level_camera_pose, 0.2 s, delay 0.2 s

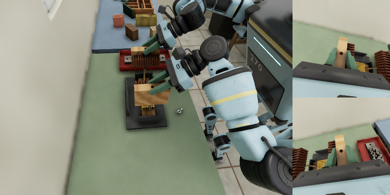R 12 380 540, -78 62 -8, -11 -1 99, 30. L 35 381 333, -78 62 -9, -11 0 99, 30. Base. Camera 596, 3 80 60, 100 -4 0
R503595385422562492489499599030 L509595333422562491489500599030 B500500500

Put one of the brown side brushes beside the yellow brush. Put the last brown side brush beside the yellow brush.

R503597385422562492489499599020 L509597333422561491489500599020
